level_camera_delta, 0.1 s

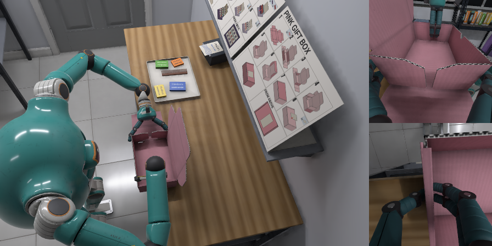R -39 1266 432, -1 100 1, -20 -2 98, 4, tips 0 -12 142, 12 9 144, -12 9 144. L -76 1259 660, 20 29 -94, -98 -2 -21, 126, tips 0 93 133, 12 -95 133, -12 -90 136. Base. Camera 2120, 6 86 51, 100 -7 0

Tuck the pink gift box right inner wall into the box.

R500504499500500500496t500507497i500494498m500494498 L500500500500500500500t500499501i500500500m500501500 B500500500
